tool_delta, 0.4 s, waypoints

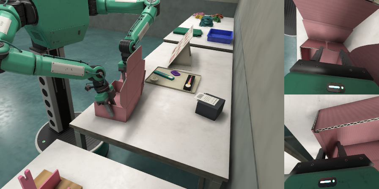R -113 578 771, 37 92 -10, 28 -1 96, 36. L -43 534 1001, 9 100 -4, 96 -10 -26, 58. Base. Camera 1422, 3 52 85, 100 -5 0

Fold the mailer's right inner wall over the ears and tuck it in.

R499492499501501500488 L499501504500501500504 B500500500
